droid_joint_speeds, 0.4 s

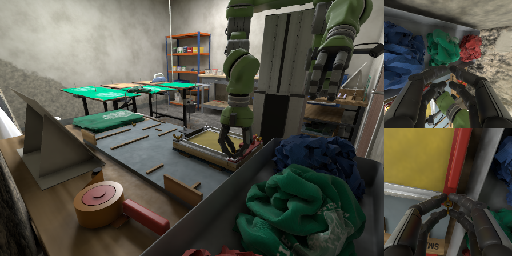R joints -29 48 2 51 136 125 63, 590 91 89, 0 0 -100, -22 98 0, 0, tips 18 -8 146, 18 8 146, -18 7 146, -18 -8 146. L joints 15 -24 68 96 145 125 -55, 531 277 283, 64 0 -77, 77 -2 64, 3, tips 18 10 147, 18 -9 147, -18 -10 147, -18 9 147. Torso joints 749. Base. Camera 1073 334 356, -71 -62 -33, -65 76 -1

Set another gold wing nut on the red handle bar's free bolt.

[0.00, -0.02, 0.00, 0.02, 0.01, -0.03, 0.01, 0.95, 0.000, -0.010, 0.001, 0.000, 0.013, 0.001, 0.000, 0.011, 0.001, 0.000, -0.014, 0.001, 0.00, 0.00, 0.00, 0.00, 0.00, 0.00, 0.00, 0.97, 0.000, 0.000, 0.000, 0.000, 0.000, 0.000, 0.000, 0.000, 0.000, 0.000, 0.000, 0.000, 0.001, 0.000, 0.000, 0.000]
